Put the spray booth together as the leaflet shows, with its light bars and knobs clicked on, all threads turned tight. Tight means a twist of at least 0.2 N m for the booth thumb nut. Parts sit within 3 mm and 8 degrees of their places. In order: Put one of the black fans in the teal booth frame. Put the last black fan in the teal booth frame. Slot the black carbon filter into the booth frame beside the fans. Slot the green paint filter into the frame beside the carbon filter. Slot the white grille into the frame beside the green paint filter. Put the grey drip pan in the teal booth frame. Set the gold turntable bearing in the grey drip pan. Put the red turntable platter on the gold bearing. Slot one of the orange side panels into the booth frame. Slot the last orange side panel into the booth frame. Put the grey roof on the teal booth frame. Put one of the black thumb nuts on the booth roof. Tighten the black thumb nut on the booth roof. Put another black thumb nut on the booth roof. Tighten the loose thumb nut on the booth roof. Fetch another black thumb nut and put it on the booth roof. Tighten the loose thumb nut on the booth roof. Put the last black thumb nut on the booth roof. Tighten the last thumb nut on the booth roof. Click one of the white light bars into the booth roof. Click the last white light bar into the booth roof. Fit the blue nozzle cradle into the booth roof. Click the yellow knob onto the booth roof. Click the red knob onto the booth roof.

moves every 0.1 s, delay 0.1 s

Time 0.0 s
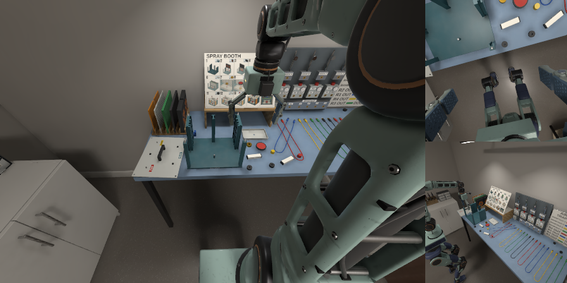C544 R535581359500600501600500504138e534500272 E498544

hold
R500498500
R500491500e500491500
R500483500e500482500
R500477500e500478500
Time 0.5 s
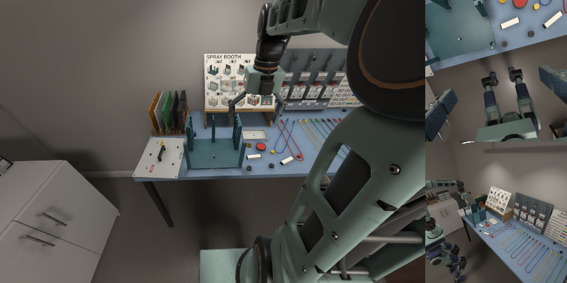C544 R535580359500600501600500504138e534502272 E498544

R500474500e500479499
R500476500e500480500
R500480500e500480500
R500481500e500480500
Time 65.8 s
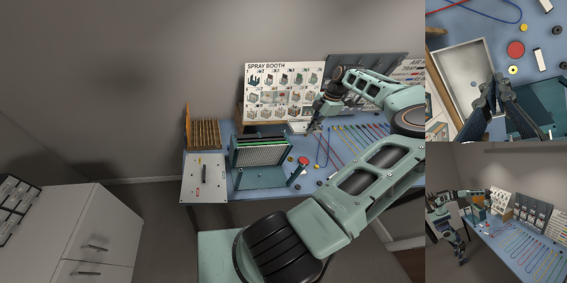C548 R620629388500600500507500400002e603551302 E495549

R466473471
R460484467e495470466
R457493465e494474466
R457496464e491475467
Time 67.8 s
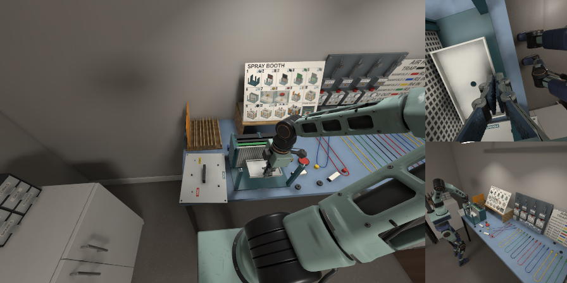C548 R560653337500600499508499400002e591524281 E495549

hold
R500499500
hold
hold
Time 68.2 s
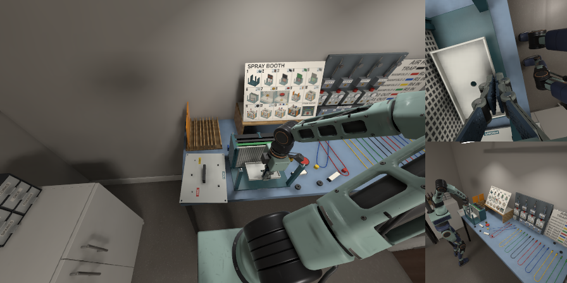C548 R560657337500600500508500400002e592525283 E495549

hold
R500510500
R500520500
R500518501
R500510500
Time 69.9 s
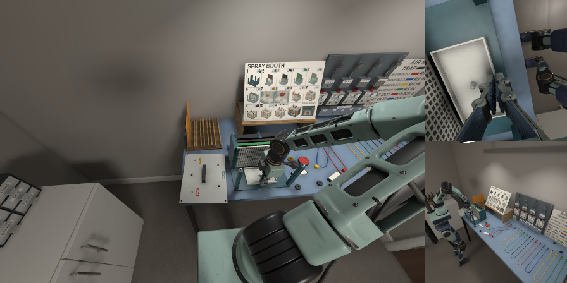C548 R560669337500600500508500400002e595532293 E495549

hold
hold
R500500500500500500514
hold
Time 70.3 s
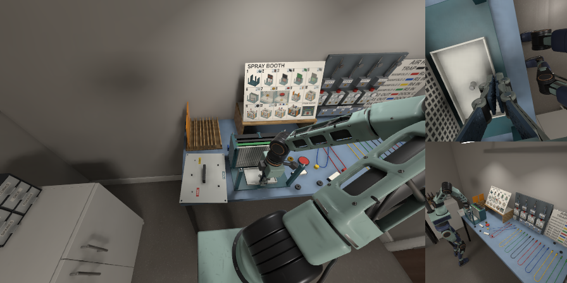C548 R560670338500600500508500400002e595532293 E495549

hold
hold
hold
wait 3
R500477500500500500526e496486482
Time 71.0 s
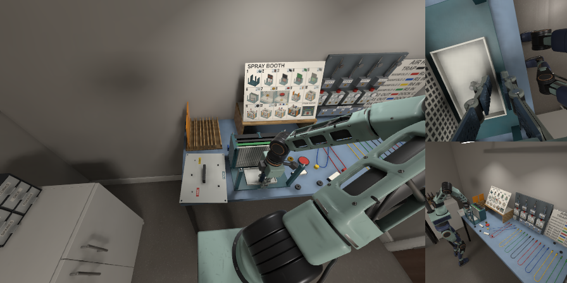C548 R560670338500600500508500400020e595532293 E495549

R501453501500501500500e490473466
R506444503500503500500e487471460
R511447507500505500500e488477464
R519452513499510501500e492485471
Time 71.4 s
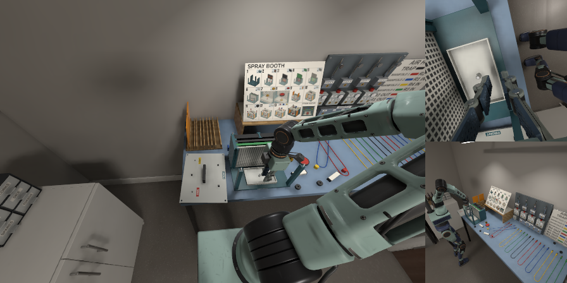C548 R562653339501600501506501400020e591523282 E495549

R526456518499514501500e495491480
R531461522499516501500e497496489
R534464525500518500500e498498497
R536465526500519500500e499499502
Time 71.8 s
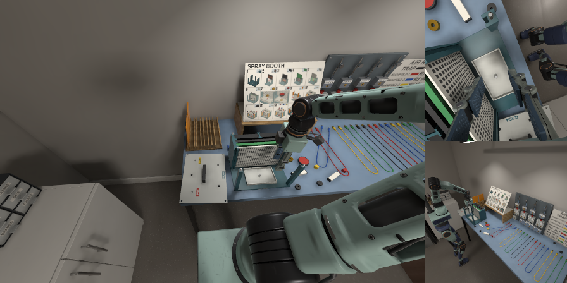C548 R572634346500600500488500401046e588518272 E495549

R536466525500519500500e500501506
R536466526500519500500e500502510
R536467526500519499500e500503514
R538471527500519499500e503507519
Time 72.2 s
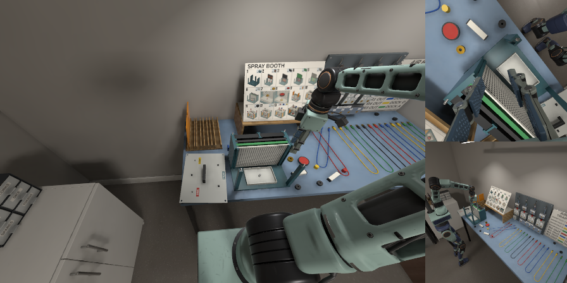C548 R587619357499600500460500408046e588519274 E495549

R538481527500519499500e507511522
R532507524500515499500
R522534519500509499500
R513550514e516524519
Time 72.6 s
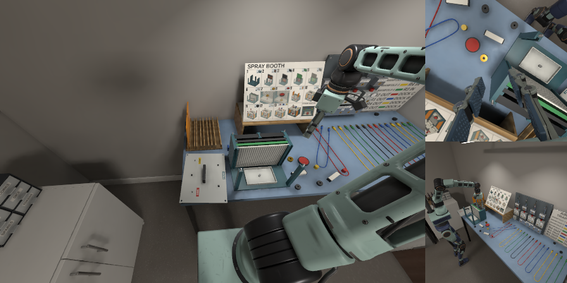C548 R603612368500600500437500422046e591524283 E495549

R507554510501501499500e516525515
R505555508e514525515
R504556507e513525516
R504554507e512526516
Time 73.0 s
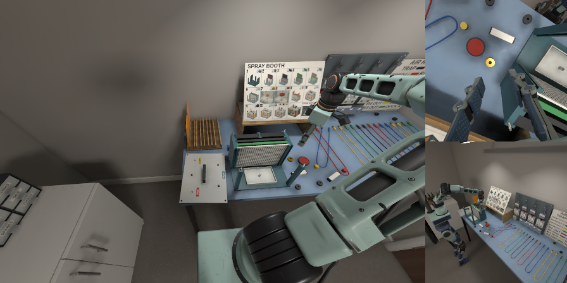C548 R607635373500600500434499424046e598535291 E495549

R504551507e511527516
R504546506e509526514
R504539505
R501523503
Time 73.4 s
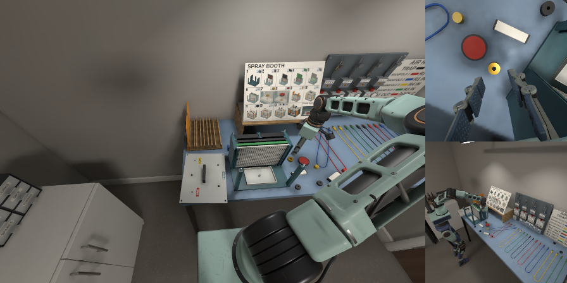C548 R609657376500600500435500424046e603547298 E495549

hold
hold
R500500499500500500500
hold
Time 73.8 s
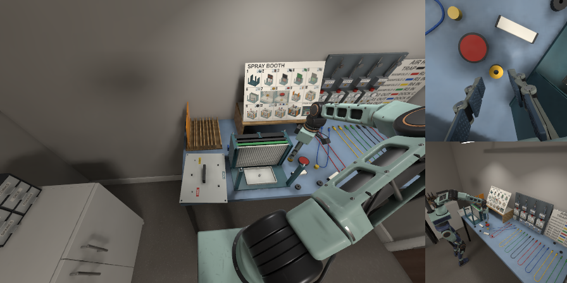C548 R610663377500600500435500424046e604550300 E495549

R500500500
R500501500
R500510500
R501520500
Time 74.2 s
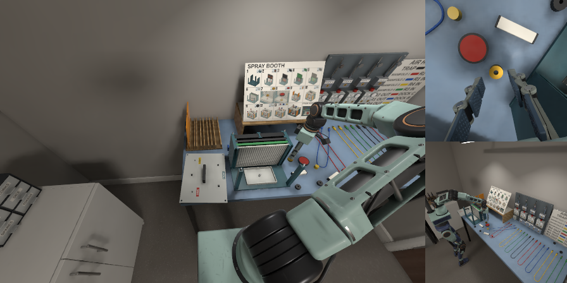C548 R610664377500600500435500424046e604550300 E495549

R500524500
R500520500e504513504
R500511500
R500503500
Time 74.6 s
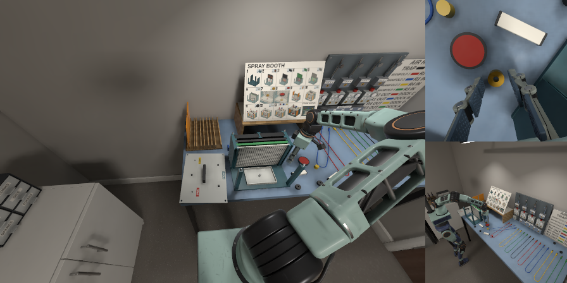C548 R610673377500600500435500424046e605555302 E495549

hold
hold
R501500500500500500460
R501500500500500500460
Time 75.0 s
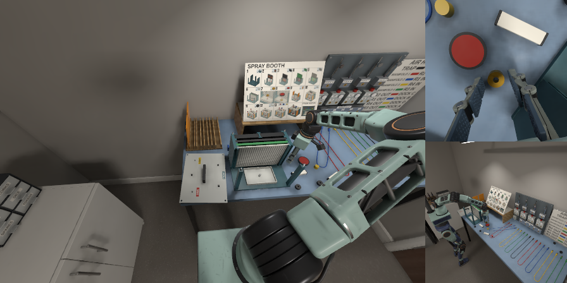C548 R610673377500600500435500424046e605556302 E495549

R500500500500500500460
R500500500500500500466
hold
hold
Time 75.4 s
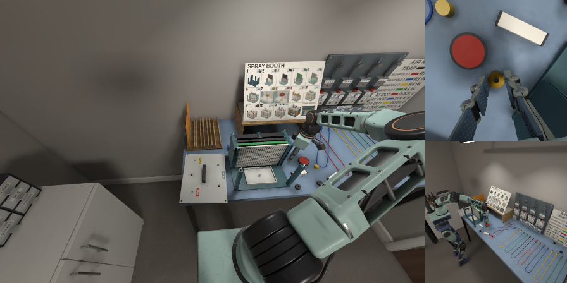C548 R610673377500600500435500424028e605556302 E495549

R500497500
R500478500
R500456500e495476489
R500445500e493473486
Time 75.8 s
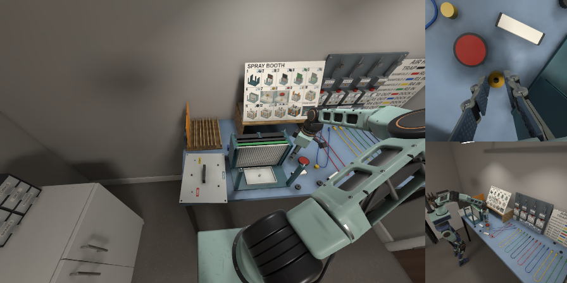C549 R610666377500600500435501424028e604553301 E495549

R499447500e492475488
R500448500e491476489
R500447500e490477490
R498447499e489478490
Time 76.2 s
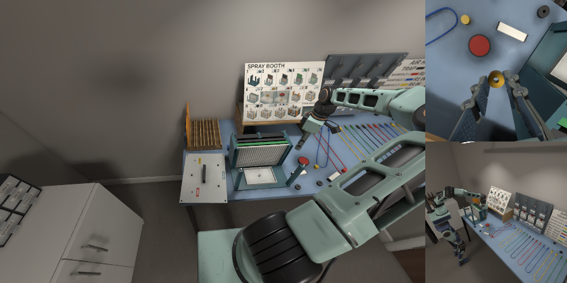C548 R610643377500600500435501424028e601542296 E495549

R494449497499498500500e488479489
R483457491499492500500
R471467484500486501500
R461482478500482501500
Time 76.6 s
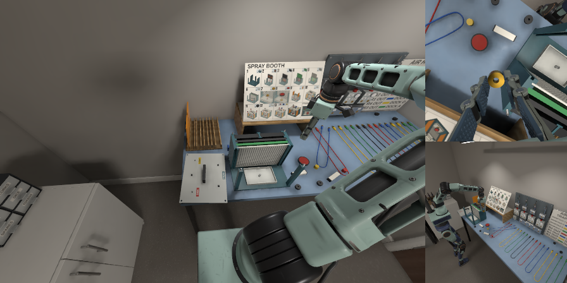C549 R604622374500600500441501419028e595531290 E495549

R456496475499480500500e490482479
R454503474499479500500e492486480
R454504474499479501500e491487482
R453504474499479502500e491488484
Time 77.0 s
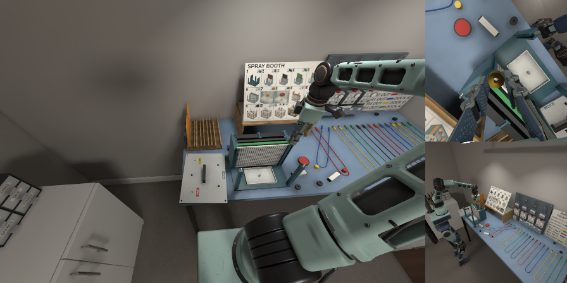C548 R585620363501600501468501405028e590522280 E495549

R454506475500479501500e492490487
R456514476500480501500e495494492
R461523478499482501500e499500500
R472535485499488501500e505507510
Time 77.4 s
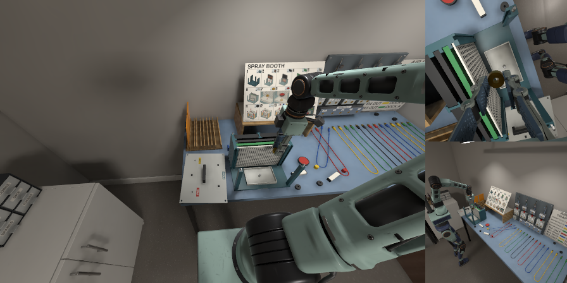C548 R566625352501600500498500400028e586517275 E495549

R484546492500493501500e510513520
R493552497e513517526
R498550499e512519528
R499545500e509519526
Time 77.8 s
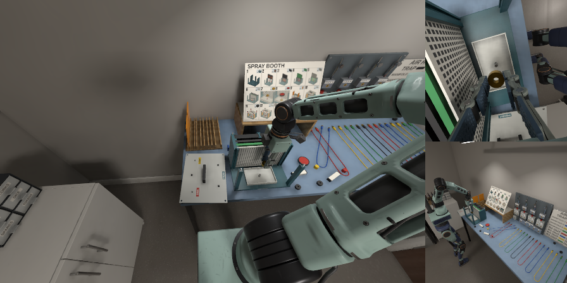C548 R560646348500600499508499400028e589522283 E495549

R500535500e506516520
R500520500
R501506500
hold
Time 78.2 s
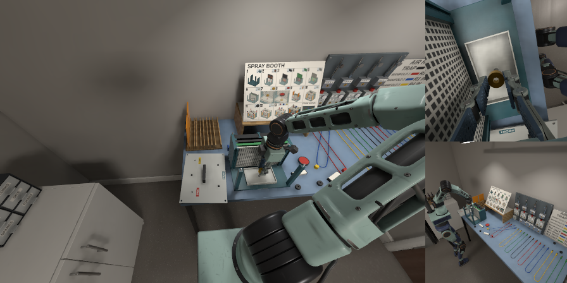C548 R559658348500600500508500400028e592529292 E495549

hold
hold
hold
R500507500
R500515500
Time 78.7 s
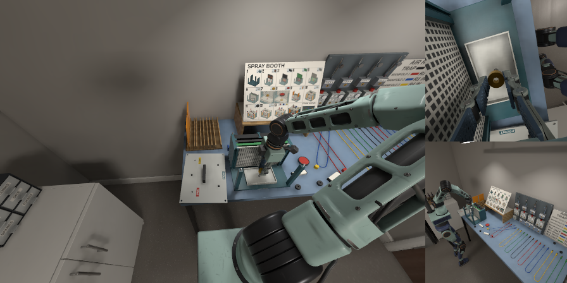C548 R560658349500600500508500400028e592529292 E495549

R500514500
R499509500
R500507499
R500507500
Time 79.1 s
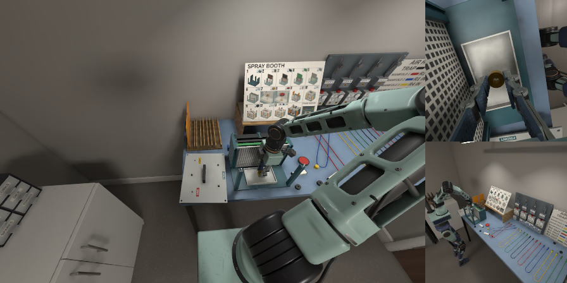C548 R560664348500600500508500400028e593531296 E495549

R500506500
R500504500
R500502500
hold
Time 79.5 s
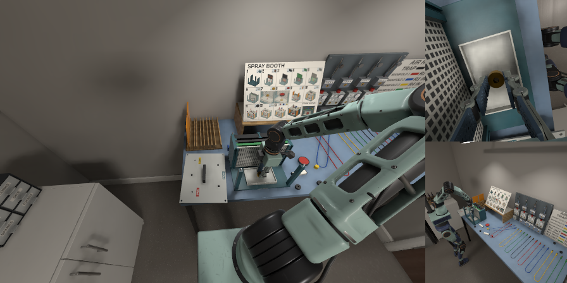C548 R560666348500600500508500400028e593533297 E495549

hold
R500503500
R500506500e503506503
R500506500
R500504500
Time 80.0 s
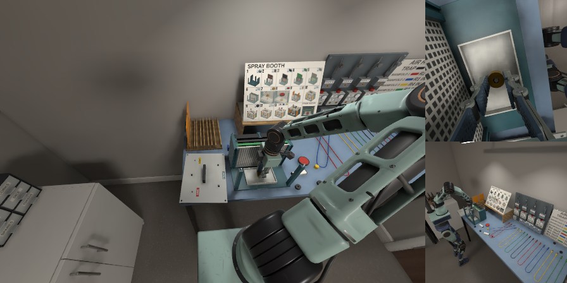C548 R560668348500600500508500400028e594534298 E495549

R500502500
hold
hold
R500500500500500500514
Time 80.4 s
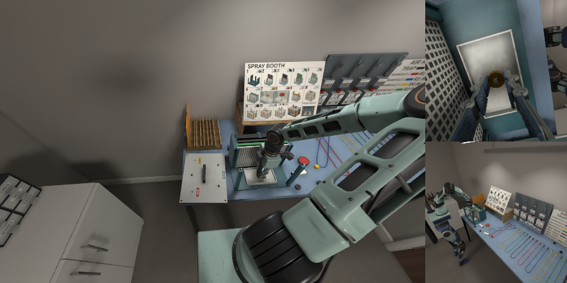C548 R560669348500600500508500400028e594535299 E495549

hold
hold
hold
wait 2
R500478500500500500508
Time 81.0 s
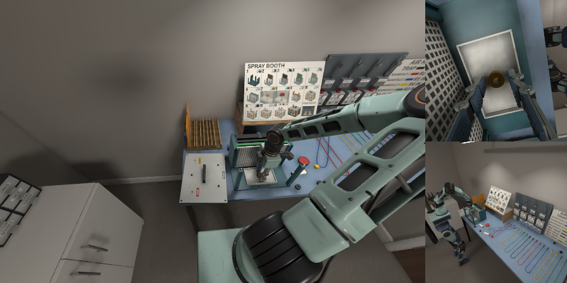C548 R560669348500600500508500400042e594535299 E495549

R500455500e493475473
R501446499e492473466
R504449500500501500500e491477467
R512451502499505500500e491480468
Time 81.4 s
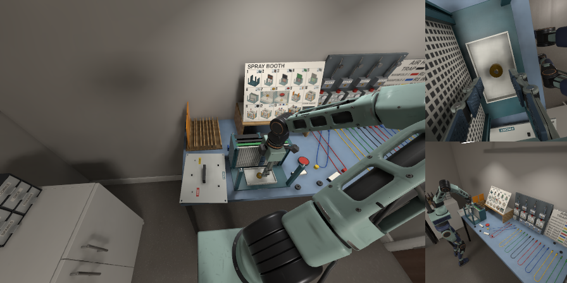C548 R560654348500600501508501400050e591526289 E495549

R520454502499510501500e492484470
R531461503499514501500e495489473
R540468504500518500500e498494479
R545474504500521500500e500497484
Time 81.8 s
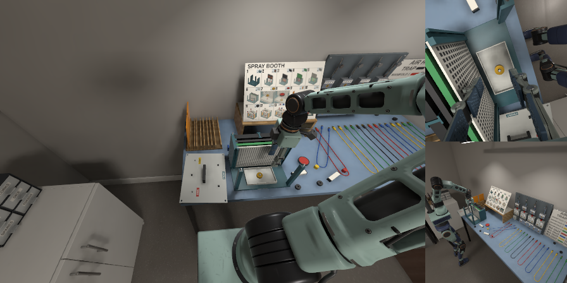C548 R568634349500600500494500400050e587519276 E495549

R548477504499522500500e500498489
R548478505499522500500e501500494
R548479505500522500500e502501497
R548485506500521500500e505504502
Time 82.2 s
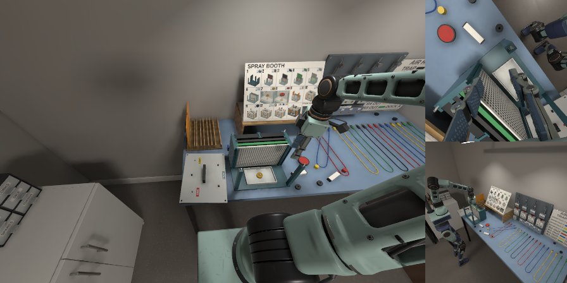C548 R589623351500600500463500407050e588518270 E495549

R548493509500520499500e510510508
R542511514500515499500e516517515
R535528517500510499500e521523520
R525540518500505499500e521527523
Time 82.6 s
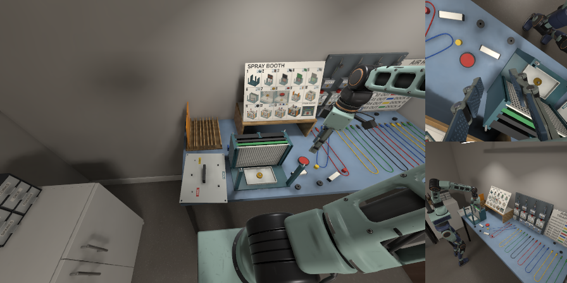C548 R609620355499600500438499422050e593523274 E495549

R518546519e519529523
R514547519e517530523
R514547518e515530522
R514546517e514531521
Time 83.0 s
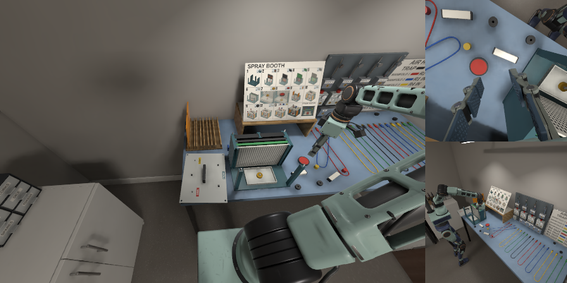C548 R618639363499600499434499425050e602536284 E495549

R513543517e511531520
R511540516e509530519
R509534514
R506520508
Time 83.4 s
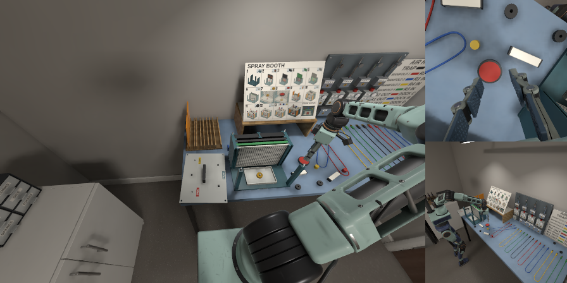C548 R624658370499600499434499425050e607550293 E495549

hold
hold
hold
hold
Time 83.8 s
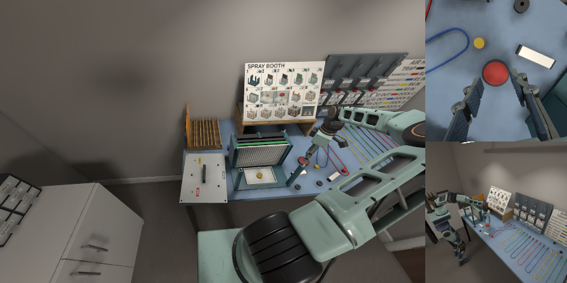C548 R626663372500600500434500424050e608554296 E495549

R500510500500500500524
R500519500
R500523501
R500521501
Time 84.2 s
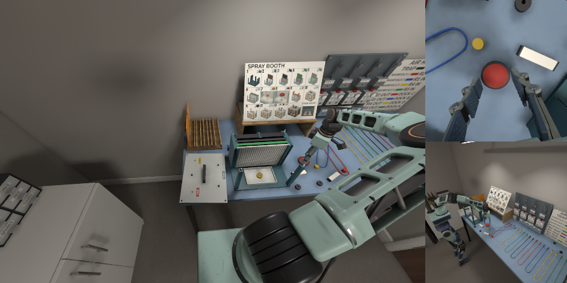C548 R626667372500600500434500425060e608556297 E495549

R500514500e503509501
hold
hold
hold
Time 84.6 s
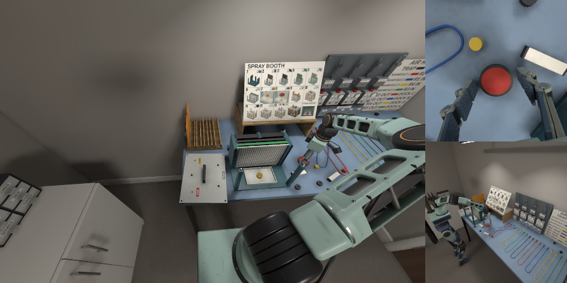C548 R626673372500600500434500424074e609560298 E495549

R500500500500500500460
R500500500500500500460
R500500500500500500460
R500500500500500500460
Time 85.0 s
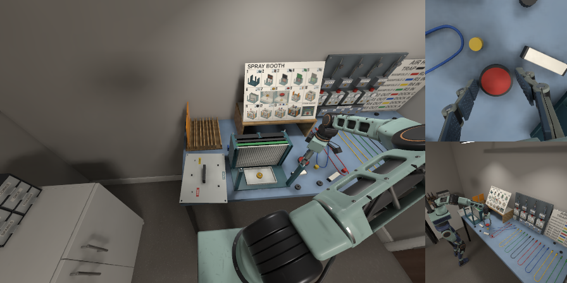C548 R626673372500600500435500424065e609560298 E495549

R500500500500500500490
R500500500500500500490
R500496499500500500490
R498477497
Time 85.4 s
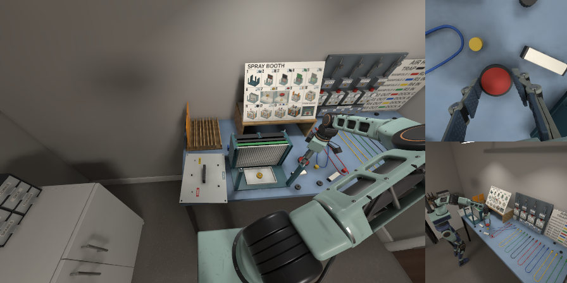C548 R626673372500600500435500424056e609560298 E495549

R495455494e494471485
R493445492e492467482
R493445492e490468483
R493446493e488470484
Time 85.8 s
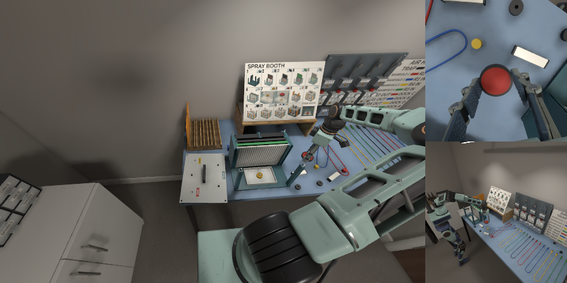C548 R624657370501600501435501424056e607549292 E495549

R493446493e487472485
R491446491499499501500e486472485
R486448491499497500500e485473485
R475458489500492500500
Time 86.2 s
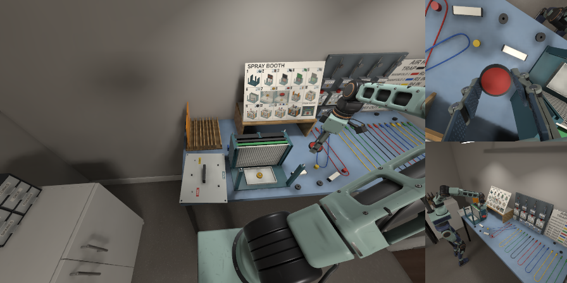C548 R621633366500600500435500424056e601535285 E495549

R462470486500487501500
R452484485499483501500e483478484
R448497486499481501500e486484487
R446503486499480501500e488487489
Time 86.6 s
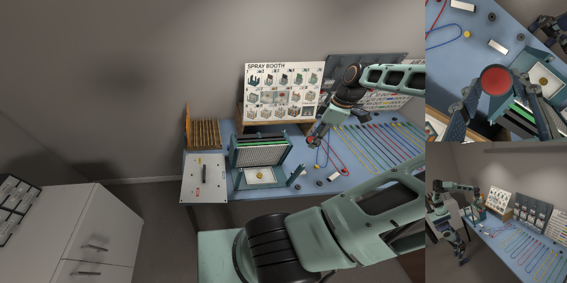C548 R606619361501600501449501414056e593524277 E495549

R446504486499480501500e489489491
R446504486500479501500e489490493
R446505486500479501500e490491495
R449510486500480501500e493495500
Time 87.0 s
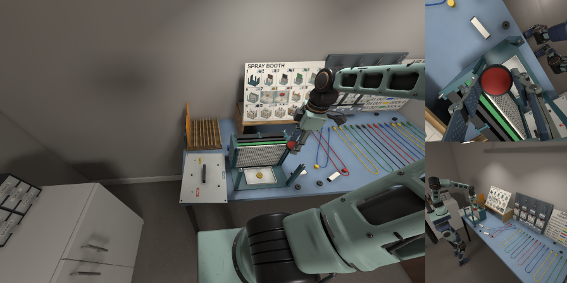C548 R582621354501600500478501402056e587518273 E495549

R453519488499482501500e498499506
R465534491499487501500e504506516
R478546495500492501500e509512524
R490553498e513517528
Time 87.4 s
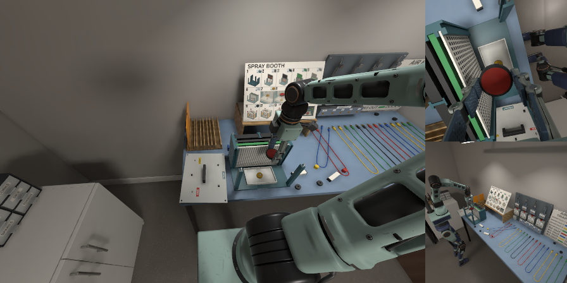C548 R562630349501600500504499400056e585517276 E495549

R497553499e513520529
R499547500e510520527
R500538500501500500500e507516522
R501521500
